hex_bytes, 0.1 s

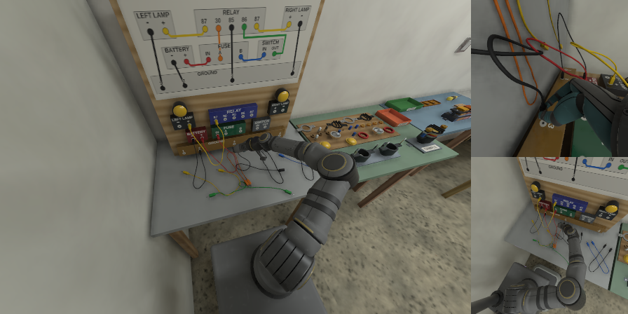R 8 618 611, -16 71 68, -97 0 -23, 2, tips 12 28 105, 13 47 106, 6 37 53. Base. Head -15 48. Camera 669, 0 74 67, 100 0 0

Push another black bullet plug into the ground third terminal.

7FA8008147F68077F7FE6800800800800800800800800800800800800800800
